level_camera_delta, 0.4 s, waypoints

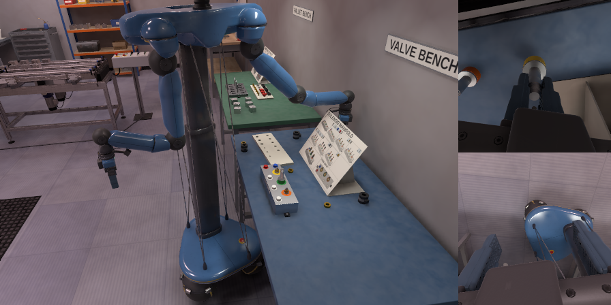R -555 806 1124, 0 100 0, -39 0 92, 94. L 639 853 1608, -1 100 0, -23 0 -97, 17. Base. Camera 959, -2 52 86, 100 3 0

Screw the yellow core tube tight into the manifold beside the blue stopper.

R500500500 L492389509500495499483 B500500500
